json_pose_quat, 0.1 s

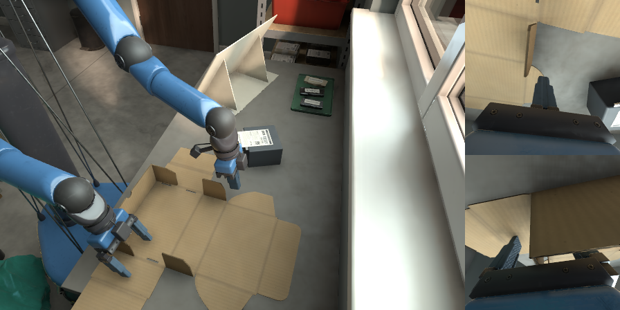R 552 -183 20, 43 8 -90, -17 98 0, 92. L 677 112 52, 17 3 -98, -18 98 0, 0. Base. Camera 939 -391 738, -34 62 -71, 88 48 0
{"right": {"position": [0.552, -0.183, 0.020], "rotation": [0.222, -0.085, 0.971, 0.020], "gripper": 0.092}, "left": {"position": [0.677, 0.112, 0.052], "rotation": [0.087, -0.092, 0.992, 0.009], "gripper": 0.000}, "base": [0.000, 0.000, 0.000]}

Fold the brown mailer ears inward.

{"right": {"position": [0.550, -0.184, 0.008], "rotation": [0.226, -0.090, 0.970, 0.024]}, "left": {"position": [0.682, 0.112, 0.049]}}
